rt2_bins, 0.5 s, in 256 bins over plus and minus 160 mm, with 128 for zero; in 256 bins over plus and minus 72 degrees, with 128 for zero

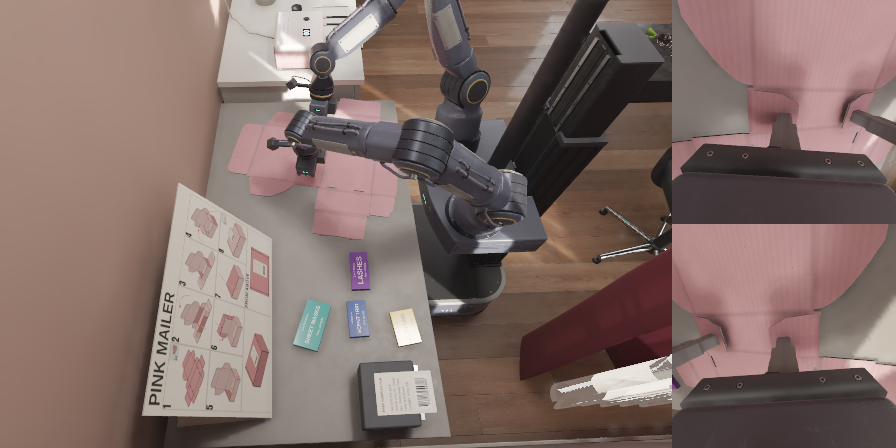R 492 -126 26, 6 27 -96, -19 -94 -28, 0. L 518 7 26, -5 -27 -96, -19 -94 27, 0. Base. Camera 484 699 878, -3 -51 -86, -100 4 1

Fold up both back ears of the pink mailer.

0 128 126 130 126 128 128 255 129 130 130 130 128 128 255 128 128 128
